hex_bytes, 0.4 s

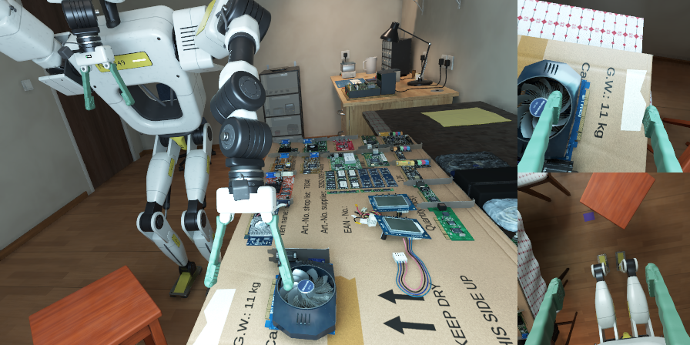R -481 117 944, 0 100 0, -99 0 15, 124. L -67 376 407, -9 88 -47, -98 0 18, 124. Camera 1182, -5 40 92, 99 13 0

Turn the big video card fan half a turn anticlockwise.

8008008008008008000008AC7FB67680080080000D
